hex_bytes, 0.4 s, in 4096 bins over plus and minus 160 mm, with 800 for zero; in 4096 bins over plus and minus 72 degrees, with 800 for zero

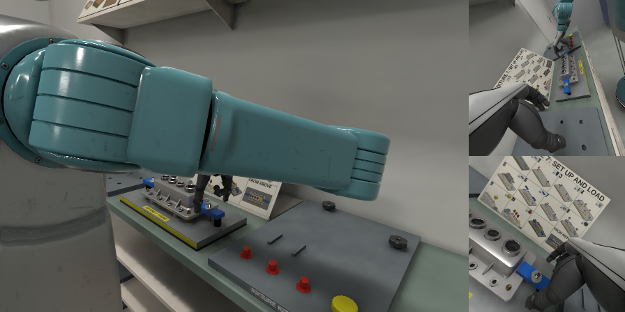R -42 279 609, -11 99 10, 68 0 73, 53, tips 16 0 125, 15 92 125, 6 44 74. L -409 150 885, 0 100 0, -99 0 12, 65, tips 15 -7 125, 21 -87 125, 4 -87 125. Base. Camera 355, 1 25 97, 100 -4 0

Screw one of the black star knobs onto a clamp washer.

5A8B487427F97C3826AC67F98878017F478D7FF800800800800800800800800800539800800800800800800800800800800800800
